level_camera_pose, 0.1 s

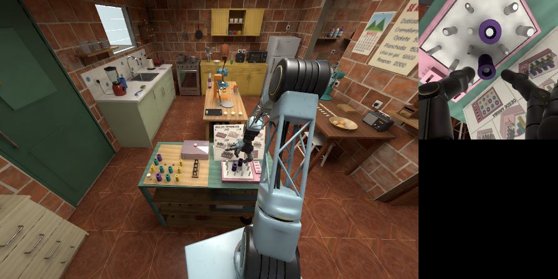R 236 775 693, -6 100 5, -68 -8 73, 45, tips 0 -35 176, 30 122 159, 0 33 178, -30 123 159. Base. Head -15 41. Camera 1765, 0 65 76, 100 0 0
R559694423494600505432492573045t500500500i500500500m500500500r500500500 B500500500 E500500

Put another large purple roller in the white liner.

R553688422494600505432492573045i500502498r500501498
